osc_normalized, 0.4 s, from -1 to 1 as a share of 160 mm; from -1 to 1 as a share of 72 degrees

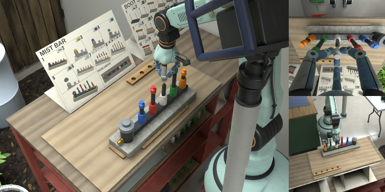R 372 -43 234, 0 0 -100, 49 87 0, 18, tips 0 -16 146, 15 8 146, -15 8 146. Base. Camera -176 682 1082, 46 -51 -73, -74 -67 0

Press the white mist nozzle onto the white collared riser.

[0.002, 0.008, -0.071, 0.000, 0.000, 0.000, 0.97, 0.000, 0.019, -0.008, -0.031, -0.016, -0.020, 0.030, -0.022, -0.019, 0.000, 0.000, 0.000]
